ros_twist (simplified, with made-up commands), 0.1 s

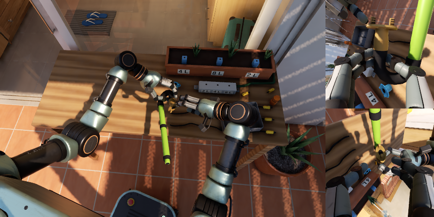R 553 -79 205, 13 79 -59, -10 61 79, 47, tips 0 -33 145, 12 31 147, -12 31 147. L 596 -3 159, 0 -77 -64, -52 55 -66, 18, tips 0 18 144, 12 -18 146, -12 -16 146. Base. Camera 196 -168 935, 39 20 -90, 38 -92 -5

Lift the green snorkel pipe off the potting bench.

right_twist: {linear: {x: 0.003, y: -0.002, z: -0.001}, angular: {x: 0.00, y: 0.00, z: 0.00}}
right_gripper: {position: 0.048}
right_thumb: {thumb_x: 0.000, thumb_y: 0.000, thumb_z: 0.000}
right_index: {index_x: 0.000, index_y: 0.000, index_z: 0.000}
right_middle: {middle_x: 0.000, middle_y: 0.000, middle_z: 0.000}
left_twist: {linear: {x: 0.004, y: -0.002, z: -0.002}, angular: {x: 0.00, y: 0.00, z: 0.00}}
left_gripper: {position: 0.003}
left_thumb: {thumb_x: 0.000, thumb_y: 0.000, thumb_z: 0.000}
left_index: {index_x: 0.000, index_y: 0.000, index_z: 0.000}
left_middle: {middle_x: 0.000, middle_y: 0.000, middle_z: 0.000}
cmd_vel: {linear: {x: 0.239, y: -0.006}, angular: {z: 0.00}}
